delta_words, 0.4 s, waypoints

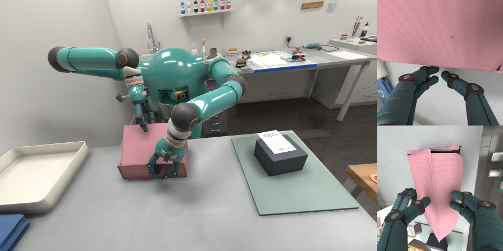R -186 339 523, 12 95 -30, 3 30 95, 38, tips 0 -27 145, 12 29 146, -12 26 146. L -136 437 371, -45 89 -3, 88 43 -19, 4, tips 0 11 145, 12 -10 147, -12 -10 147. Base. Camera 1293, -5 56 83, 100 9 0

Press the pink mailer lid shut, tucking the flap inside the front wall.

R down 13 away 3 tipnear 14 close 7t500504499i500496499m500499500 L right 0 open 1t500500500i500500500m500500500 B500500500
